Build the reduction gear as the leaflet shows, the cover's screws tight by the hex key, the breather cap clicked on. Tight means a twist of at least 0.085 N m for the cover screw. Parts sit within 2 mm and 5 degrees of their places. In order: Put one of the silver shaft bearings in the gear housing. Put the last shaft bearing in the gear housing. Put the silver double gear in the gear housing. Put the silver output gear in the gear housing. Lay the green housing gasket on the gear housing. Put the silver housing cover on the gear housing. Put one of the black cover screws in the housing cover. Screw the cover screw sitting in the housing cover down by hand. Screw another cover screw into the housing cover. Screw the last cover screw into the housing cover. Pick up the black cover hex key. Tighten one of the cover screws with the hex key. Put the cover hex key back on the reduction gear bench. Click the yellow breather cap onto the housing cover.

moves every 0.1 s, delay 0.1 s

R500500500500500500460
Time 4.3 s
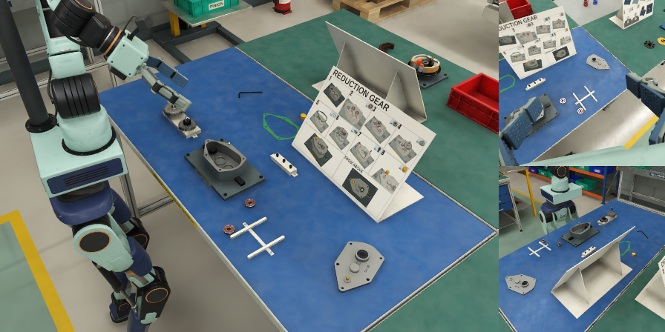C542 R462649476575566497515478404138e368596556

R502506502500498501460
R505515504500494504460e507494490
R510529507500489507460e516489480
R516543510500484511460e523484468
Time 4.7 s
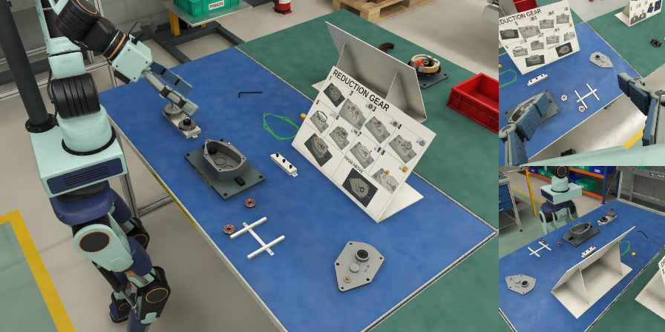C542 R464655478571571503525479406105e371593551

R519554513499480514460e526483457
R519558515497478514469e525485449
R519558515496478514500e525488444
R519560516495477514500
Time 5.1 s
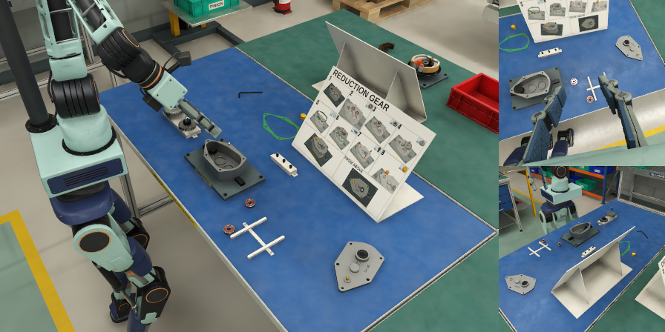C542 R472680484550584521558485420060e383586529

R519559514494478513500
R520559514492478512500
R520558514490479511500
R521559515489479510500
